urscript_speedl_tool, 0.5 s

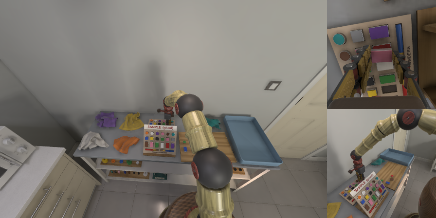R 41 868 693, 1 100 0, -19 0 -98, 41. Base. Camera 1742, 0 69 72, 100 0 0

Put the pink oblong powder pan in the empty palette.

speedl(in_tool([-0.200, 0.026, 0.023, 0.00, 0.01, -0.20]), a=5)
rq_move(187)
set_base([0.000, 0.000, 0.000])
